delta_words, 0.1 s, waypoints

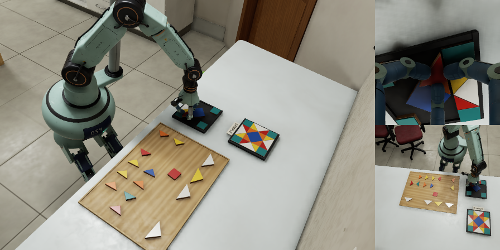R 78 1005 1041, -1 100 -1, -21 0 98, 18, tips 0 -18 131, 15 9 132, -15 9 132. Base. Camera 1036, 6 72 69, 100 -8 0

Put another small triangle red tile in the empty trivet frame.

R right 0 tipaway 0 close 15t500506497i492495495m507495495 B500500500
